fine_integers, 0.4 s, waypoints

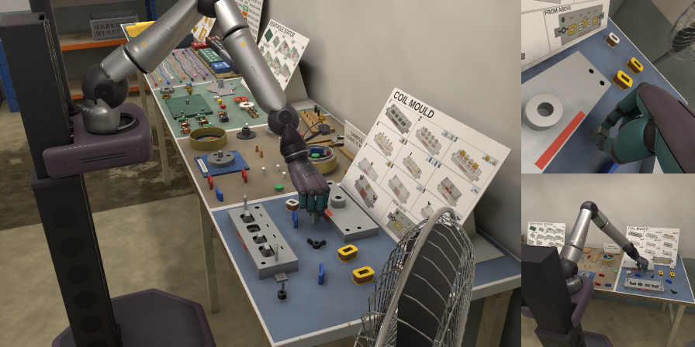R 485 -357 37, 0 0 -100, 20 -98 0, 0, tips 15 36 124, 16 56 126, 6 44 70, -9 40 61, -21 40 56. Base. Camera 46 -1335 706, 26 85 -46, 95 -32 -4
48506,-35687,3730,-31258,-3098,-16,0,1480,3606,12393,1604,5565,12550,609,4367,6964,-948,4001,6126,-2077,3991,5554,0,0,0

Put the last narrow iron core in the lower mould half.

45823,-35680,8820,-30983,-6815,3,0,1684,5363,11764,1893,3909,11855,613,4375,6532,-948,4000,5834,-2075,4012,5320,4,10,1
